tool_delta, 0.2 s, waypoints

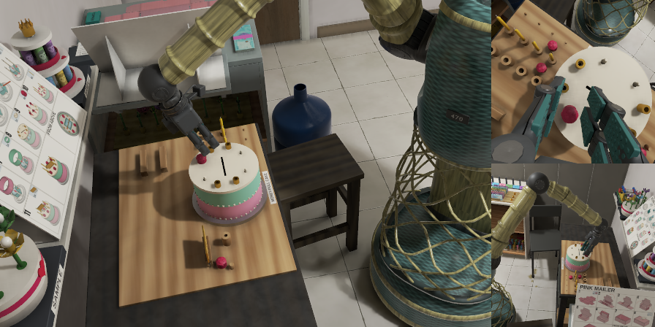R -208 919 1048, 30 94 16, 48 0 -88, 34. Camera 1104, -8 69 72, 99 11 0

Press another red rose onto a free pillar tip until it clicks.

R527459513491508516500
